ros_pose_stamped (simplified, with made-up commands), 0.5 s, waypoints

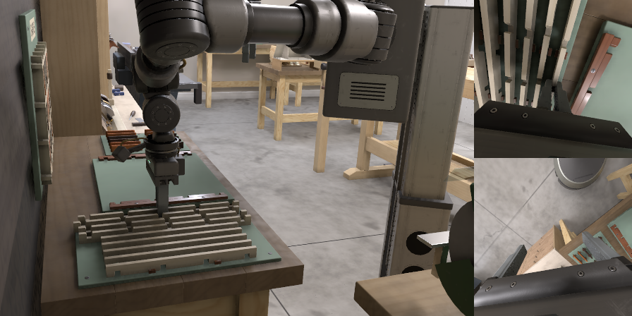R 400 -382 264, 0 0 -100, 0 100 0, 110. L 438 327 17, 0 0 -100, 51 -86 0, 7. Camera 101 1230 437, 19 -93 -30, -98 -21 4
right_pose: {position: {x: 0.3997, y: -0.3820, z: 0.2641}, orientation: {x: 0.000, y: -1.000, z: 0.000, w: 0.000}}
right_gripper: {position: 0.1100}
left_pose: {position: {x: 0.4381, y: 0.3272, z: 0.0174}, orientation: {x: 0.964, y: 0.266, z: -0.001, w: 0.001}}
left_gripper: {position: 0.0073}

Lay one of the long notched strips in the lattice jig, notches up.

right_pose: {position: {x: 0.3999, y: -0.3819, z: 0.2641}, orientation: {x: -0.005, y: -1.000, z: 0.000, w: 0.000}}
left_pose: {position: {x: 0.4561, y: 0.3125, z: 0.0620}, orientation: {x: 0.982, y: 0.188, z: -0.003, w: 0.001}}
left_gripper: {position: 0.0000}
